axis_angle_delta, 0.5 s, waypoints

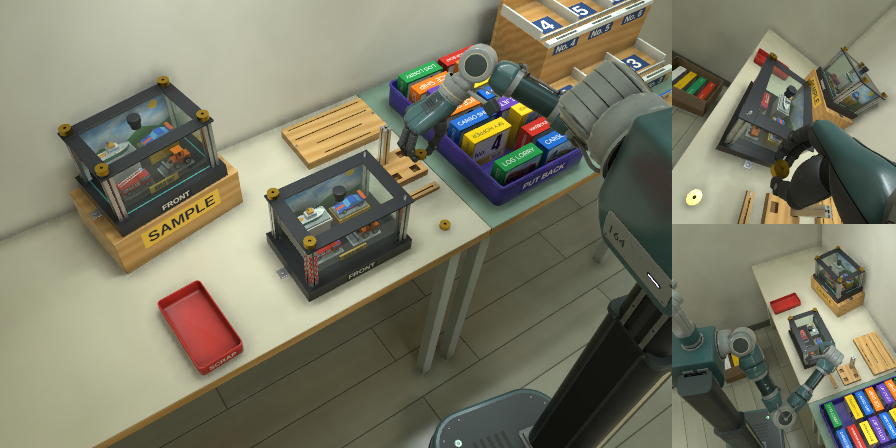R 138 -504 199, 1 0 -100, 100 -1 1, 18, tips 15 30 124, 24 64 125, 6 63 125, -10 42 57, -22 41 52. Base. Camera 639 327 1130, -22 -59 -78, -94 34 0

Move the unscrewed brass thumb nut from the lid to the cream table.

position: -2.3 1.4 -13.7; rotation: 0.06 -0.03 -1.00 8.7; gripper: 0.4; thumb: 0.2 1.5 -0.4; index: -0.1 -0.8 -0.3; middle: 0.0 -0.6 -0.3; ring: -0.1 0.1 -0.1; little: 0.0 0.0 0.0
base: 0.0 0.0 0.0
